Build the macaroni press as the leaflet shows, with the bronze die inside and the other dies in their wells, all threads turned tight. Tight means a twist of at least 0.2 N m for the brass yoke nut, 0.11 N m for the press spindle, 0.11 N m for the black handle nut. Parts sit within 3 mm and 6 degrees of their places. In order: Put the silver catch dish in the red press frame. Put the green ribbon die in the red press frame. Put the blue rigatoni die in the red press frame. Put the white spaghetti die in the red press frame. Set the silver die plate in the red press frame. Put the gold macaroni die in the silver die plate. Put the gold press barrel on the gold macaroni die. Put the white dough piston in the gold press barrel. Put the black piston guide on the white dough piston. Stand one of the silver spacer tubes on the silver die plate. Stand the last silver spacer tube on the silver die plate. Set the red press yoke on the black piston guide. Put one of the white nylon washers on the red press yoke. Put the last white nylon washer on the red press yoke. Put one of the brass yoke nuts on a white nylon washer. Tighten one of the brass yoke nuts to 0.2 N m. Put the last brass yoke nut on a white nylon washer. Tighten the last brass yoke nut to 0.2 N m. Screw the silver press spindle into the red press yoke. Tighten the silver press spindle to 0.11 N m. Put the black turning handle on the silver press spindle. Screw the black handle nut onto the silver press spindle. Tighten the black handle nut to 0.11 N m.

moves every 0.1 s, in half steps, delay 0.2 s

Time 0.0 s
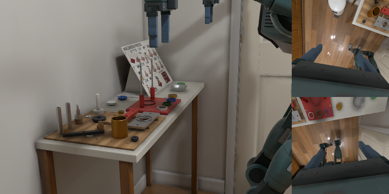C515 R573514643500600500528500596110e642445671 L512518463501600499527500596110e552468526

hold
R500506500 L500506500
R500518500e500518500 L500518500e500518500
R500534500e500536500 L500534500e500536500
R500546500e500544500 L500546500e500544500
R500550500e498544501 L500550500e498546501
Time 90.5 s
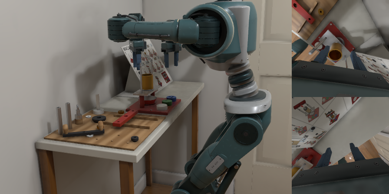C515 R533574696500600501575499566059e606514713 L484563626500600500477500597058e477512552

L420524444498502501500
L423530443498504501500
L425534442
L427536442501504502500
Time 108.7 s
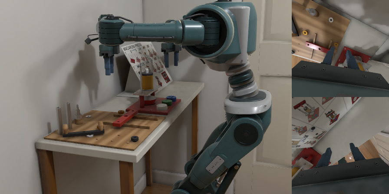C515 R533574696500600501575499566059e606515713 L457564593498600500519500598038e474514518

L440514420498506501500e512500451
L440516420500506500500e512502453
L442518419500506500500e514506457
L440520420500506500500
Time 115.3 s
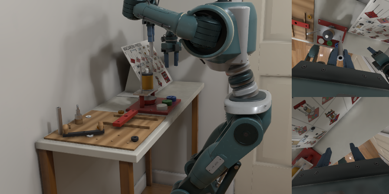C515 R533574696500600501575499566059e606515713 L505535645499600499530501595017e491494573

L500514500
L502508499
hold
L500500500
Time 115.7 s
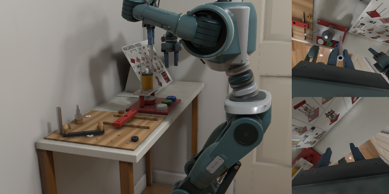C515 R533574696500600501575499566059e606515713 L505538645499600499530501595017e490495573

hold
hold
L499506496502500499500
L498514494
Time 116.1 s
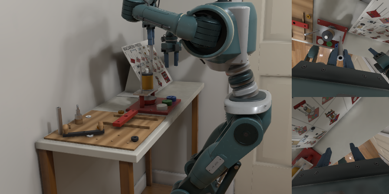C515 R533574696500600501575499566059e606515713 L505538645499600499530501595017e490495572

L498516494502500499500
L499516496
L499514498
L499514498
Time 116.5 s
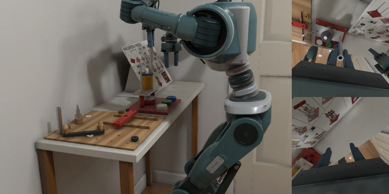C515 R533574696500600501575499566059e606515713 L505541644500600502530498595017e488497571

hold
hold
hold
L499512498
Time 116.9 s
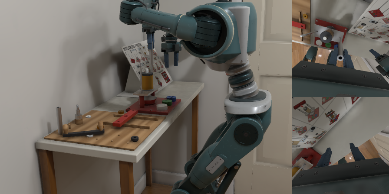C515 R533574696500600501575499566059e606515713 L505543644500600502530498595017e488498571

L500526500496500501500
L501544502
L501558502496500500500
L501566502
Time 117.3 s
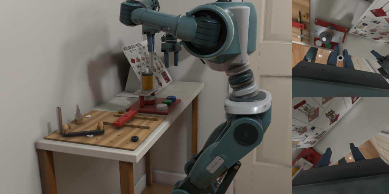C515 R533574696500600501575499566059e606515713 L505548644499600500531500595017e488501572

L500566500
L500566500
L500562500
L500548500
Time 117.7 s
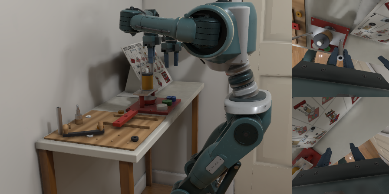C515 R533574696500600501575499566059e606515713 L505563645500600499531501595017e487508572

L500532500
L500516500
hold
hold
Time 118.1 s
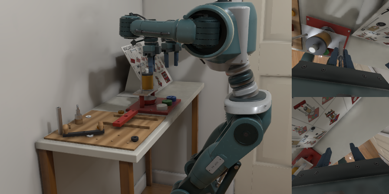C515 R533574696500600501575499566059e606515713 L505571644500600499531501595017e486512572

L500502500501500502512
hold
hold
hold
hold
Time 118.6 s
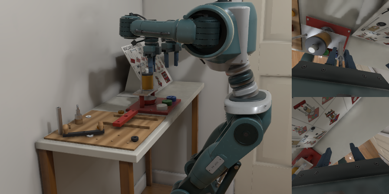C515 R533574696500600501575499566059e606515713 L505571645499600499531501595029e486512572

hold
L498488501
L498474501
L500460500
L500452500
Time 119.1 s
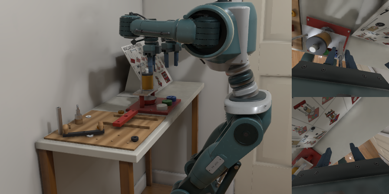C515 R533574696500600501575499566059e606515713 L505568645499600500531501595029e487511572

L494462502
L485478506
L462486508
L439488508
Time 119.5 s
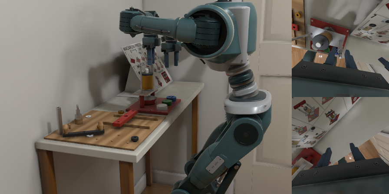C515 R533574696500600501575499566059e606515713 L504560645499600499531501595029e487507572

L419492494
L409494474500500500508
L412498452
L418502434500498500500
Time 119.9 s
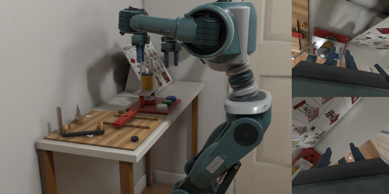C515 R533574696500600501575499566059e606515713 L487558643499600499531501595033e485506569

L429506424
L438506419500498500500
L443508415500496500500
L446510411
